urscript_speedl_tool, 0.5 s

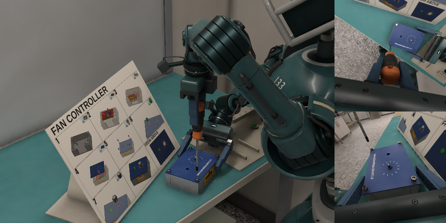R 73 900 1308, -46 39 -80, -87 0 50, 110. L 60 697 1200, 0 100 -1, 41 1 91, 33. Base. Camera 1783, -1 49 87, 100 2 0

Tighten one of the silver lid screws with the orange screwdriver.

speedl(in_tool([0.001, 0.000, 0.010, 0.00, 0.00, 0.00]), a=5) # right
rq_move(0) # right
speedl(in_tool([0.002, 0.002, 0.020, 0.02, 0.00, -2.09]), a=5) # left
rq_move(255) # left
set_base([0.000, 0.000, 0.000])
